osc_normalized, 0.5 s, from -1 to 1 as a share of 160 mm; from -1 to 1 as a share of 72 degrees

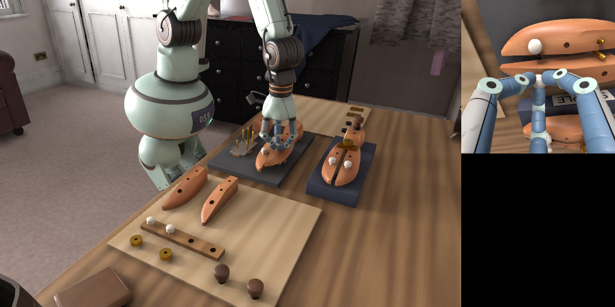R 415 -168 96, 0 3 -100, 60 80 3, 10, tips 0 -11 145, 12 7 146, -12 8 145. Base. Camera 698 -959 538, -42 76 -49, 88 48 0

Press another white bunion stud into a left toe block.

[-0.001, 0.001, -0.135, 0.000, 0.000, 0.000, 1.00, 0.000, 0.000, 0.000, 0.000, 0.000, 0.000, 0.000, 0.000, 0.000, 0.000, 0.000, 0.000]
